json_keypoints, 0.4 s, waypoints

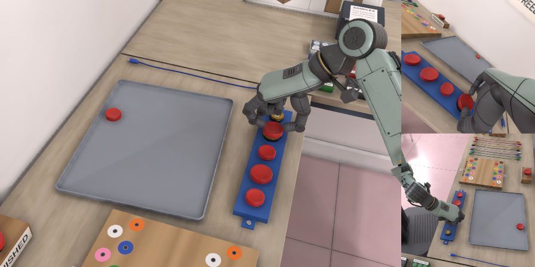R 329 -335 34, 0 0 -100, 97 -26 0, 21, tips 23 28 129, 23 83 131, 8 53 78, -13 51 69. Camera 563 356 681, -8 -72 -69, -100 6 5
{"arm": {"points": [328.8, -334.7, 154.1, 308.7, -329.4, 34.1, 348.5, -340.0, 34.1], "thumb": [22.6, 27.9, 129.5], "index": [22.8, 83.2, 131.0], "middle": [8.2, 53.2, 77.8], "ring": [-13.3, 51.4, 68.6]}}

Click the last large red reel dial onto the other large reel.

{"arm": {"points": [328.6, -333.9, 144.1, 316.2, -330.4, 24.0, 341.4, -337.5, 24.1], "thumb": [23.8, 44.9, 122.9], "index": [25.9, 66.2, 123.0], "middle": [8.2, 54.2, 76.0], "ring": [-13.3, 51.2, 69.4]}}
